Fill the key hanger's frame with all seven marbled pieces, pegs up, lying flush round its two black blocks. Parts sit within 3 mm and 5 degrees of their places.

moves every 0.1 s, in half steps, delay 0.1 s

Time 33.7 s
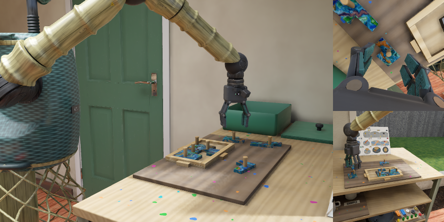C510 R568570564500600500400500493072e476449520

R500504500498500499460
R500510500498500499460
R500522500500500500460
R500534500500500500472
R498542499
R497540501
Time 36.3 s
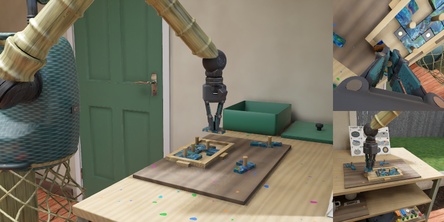C510 R543567545501600500400501503008e459431509

R489508490
hold
R500498500
hold
hold
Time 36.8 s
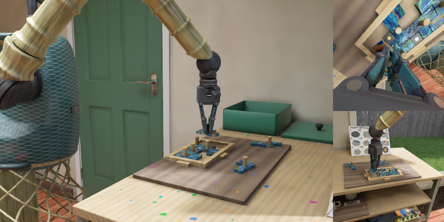C510 R539568541500600499400500505008e457429508

R502502501500494500500
R500508500500488500500
R500522500500488500500
R500534500500492500500e520518492
R499534502
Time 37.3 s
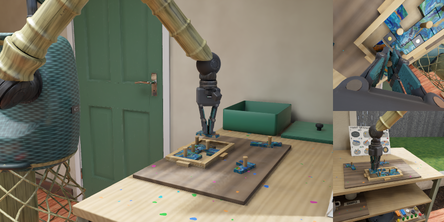C510 R539570541500600499400500498008e458430507

R500528500
R500518500
R499514502
R497510501
R497508501
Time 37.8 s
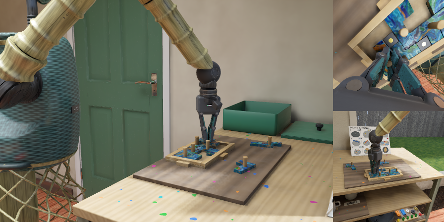C510 R539577541500600499400500497008e462434507

R497506501
R497506501
R497506501
R500504500
R500502500
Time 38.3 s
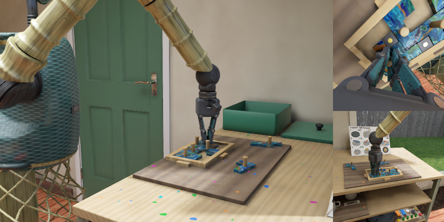C510 R538579541500600499400500496008e463434508

hold
hold
R500500500500500500510
R500500500500500500509
hold
hold
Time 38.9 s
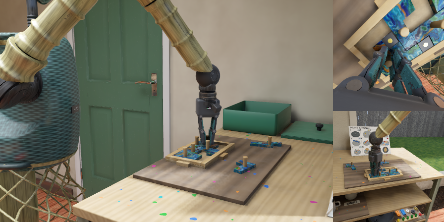C510 R538579541500600499400500497017e463434508

R499496502
R499488502
R500472500
R498456499
R506454501e483484485
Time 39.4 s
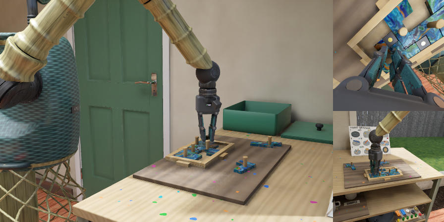C510 R538575541500600499400500497017e461433507

R521466502
R553484501500500500540
R587496505502502501540
R613500506502504501540e557562506
R625502508500504500527e564574511
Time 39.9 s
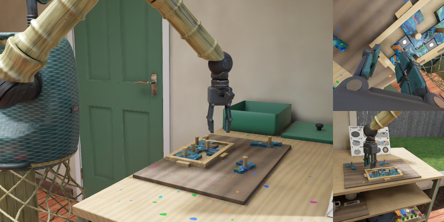C510 R553569542500600500400500497056e464435506

R630502508e567582517
R630500508501502498500e567588522
R625500508501504498500e564594524
R616502508e558596528
R590504506499502497500e545582526
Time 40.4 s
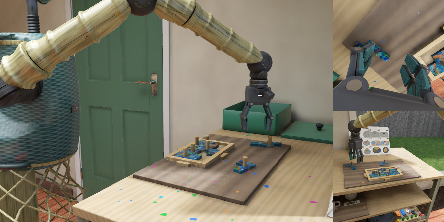C510 R587569544498600500400498501072e482459511

R556506505
R526504502
hold
hold
hold
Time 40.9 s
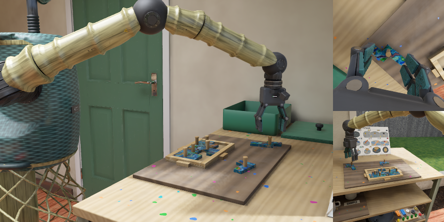C510 R598570544499600500400499501072e489472515

R500504500501500498460
R500510500501500498460
R500522500500502500460
R500534500500502500472
R499542502
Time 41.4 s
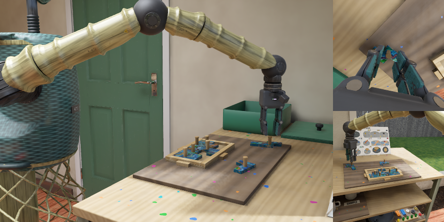C510 R598574544500600500400500502027e489473515

R499540502
R500526500
R500512500
R500504500
R500504500498500499474
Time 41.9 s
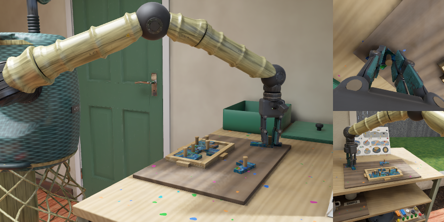C510 R598581545500600500400500502026e491477515

hold
hold
hold
R498496499
R500492500
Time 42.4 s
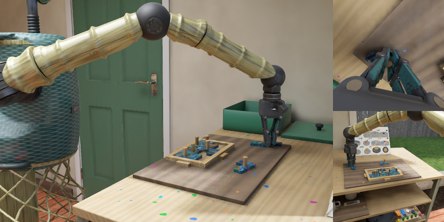C510 R598582545500600499400500502008e491477516

R500482500
R498460499
R495442497500496500500e486470489
R475440488500484500500
R452454475502468501500
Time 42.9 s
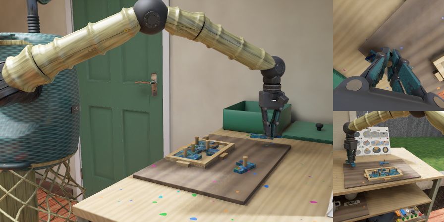C510 R597572544501600499400501499008e489472515

R423472458501450503500
R398488446499436502500
R386496438499428502500e439428397
R384498437499426502500e439442388
R384500437501426503500
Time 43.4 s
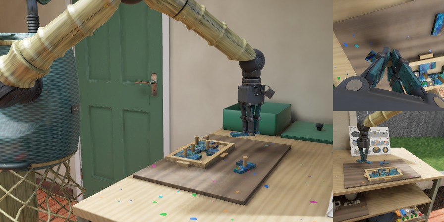C510 R572567531501600499415501447008e476452496

R383500439501426503500
R384500437499426502500e432472393
R389500439499428502500e433482396
R409500449499440502500e442490414
R435502464498456504500e458498440
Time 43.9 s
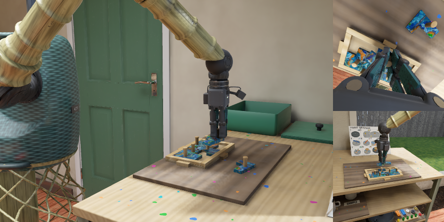C510 R542567514502600501467501405008e457441466

R464506482498476504500
R487508494499492502500
hold
hold
R500500500
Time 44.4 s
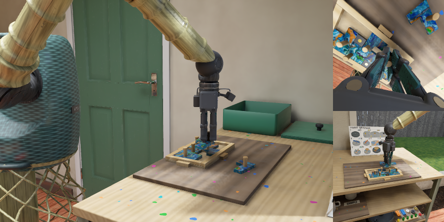C510 R535568510500600500482500402008e451441458

hold
hold
R499506502500498500500
R499514502502498501500
R500526500
R500534500
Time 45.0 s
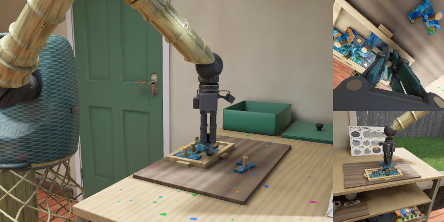C510 R535570510500600501483501401008e452442458

R499532502
R501522503
R500514500
R500512500
R500510500e505508494
